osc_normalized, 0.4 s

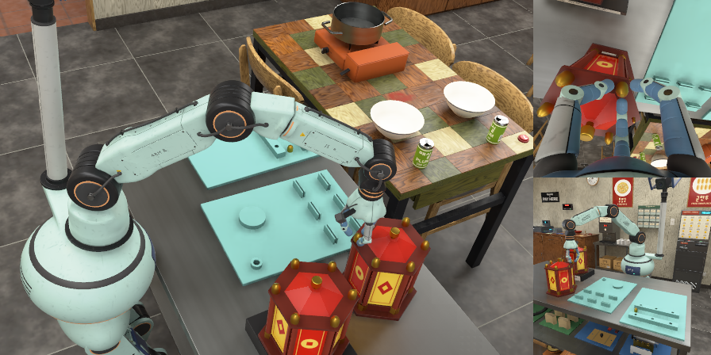R 541 -317 1035, 0 0 -100, 34 94 0, 28, tips 0 -22 146, 19 11 147, -19 10 146. Base. Camera -220 -1066 2186, 39 61 -69, 88 -47 8

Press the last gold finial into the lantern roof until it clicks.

[0.007, 0.049, 0.275, 0.000, 0.000, 0.000, 0.60, 0.000, 0.000, 0.000, 0.000, 0.000, 0.000, 0.000, 0.000, 0.000, 0.000, 0.000, 0.000]
